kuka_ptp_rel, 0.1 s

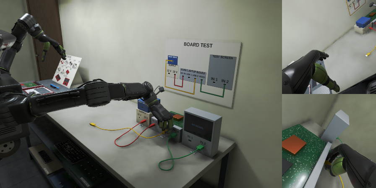R joints 105 40 -121 59 -108 84 -71, 611 -475 50, 9 -3 -100, 4 -100 3, 10, tips 15 33 124, 23 59 125, 4 58 124, -10 41 58, -20 38 54. L joints 142 41 -80 112 108 -104 74, 333 132 359, 0 0 -100, -100 0 0, 96, tips 15 12 123, 21 -106 124, 4 -106 125, -13 -107 122, -28 -104 102. Torso joints 327. Base. Camera -61 -1048 521, 63 71 -31, 75 -67 0

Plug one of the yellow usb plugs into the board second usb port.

R: PTP_REL {A1 -0.32, A2 -0.57, A3 0.11, A4 -1.00, A5 0.17, A6 -0.13, A7 -0.37}
R: GRIP(0.0)
L: PTP_REL {A1 -0.06, A2 -0.02, A3 -0.04, A4 -0.06, A5 -0.06, A6 0.03, A7 -0.05}
